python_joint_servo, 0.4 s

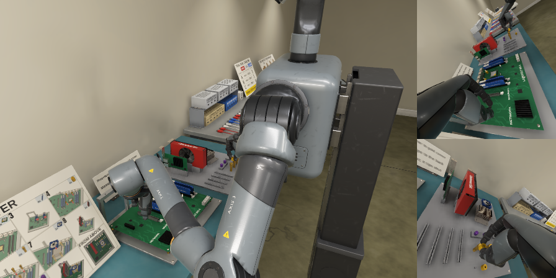R joints -38 61 -24 137 -13 -67 91, 323 -328 86, 0 0 -100, 83 -55 0, 0, tips 16 35 123, 24 58 125, 6 45 64, -13 42 56. L joints -4 43 -19 127 56 -69 -27, 432 171 117, 0 0 -100, -46 89 0, 0, tips 17 -36 124, 24 -56 125, 6 -44 75, -13 -40 67. Torso joints 780. Base. Camera -33 741 702, 37 -83 -43, -91 -41 0
right.servo_j([-0.664, 1.072, -0.422, 2.397, -0.219, -1.171, 1.590])
right.gripper.move(0.000)
right.move_thumb(0.016, 0.035, 0.123)
right.move_index(0.024, 0.058, 0.125)
right.move_middle(0.006, 0.045, 0.064)
right.move_ring(-0.013, 0.042, 0.056)
left.servo_j([-0.066, 0.751, -0.327, 2.219, 0.984, -1.212, -0.476])
left.gripper.move(0.000)
left.move_thumb(0.017, -0.036, 0.124)
left.move_index(0.024, -0.056, 0.125)
left.move_middle(0.006, -0.044, 0.075)
left.move_ring(-0.013, -0.040, 0.067)
torso.move(0.780)
base.move(0.000, 0.000, 0.000)

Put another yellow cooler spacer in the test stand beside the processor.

right.servo_j([-0.352, 0.947, -0.720, 2.383, -0.270, -1.305, 1.438])
right.move_thumb(0.018, 0.043, 0.121)
right.move_index(0.023, 0.050, 0.123)
left.servo_j([-0.066, 0.750, -0.329, 2.215, 0.983, -1.209, -0.479])
left.move_middle(0.006, -0.044, 0.076)
torso.move(0.782)
